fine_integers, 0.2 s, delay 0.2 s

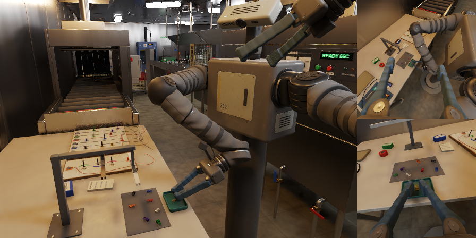R 384 32 32, 85 -25 -47, -28 -96 0, 15. L 286 235 476, 20 -75 -64, -98 -14 -14, 124. Camera 771 606 501, -54 -79 -29, -82 57 -1
38445,3217,3168,25457,-3645,15308,1493,28575,23519,47615,18250,-16973,9936,12400

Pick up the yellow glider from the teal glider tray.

38458,3184,1944,25490,-3640,15299,1493,28573,23514,47619,18248,-16974,9937,12400
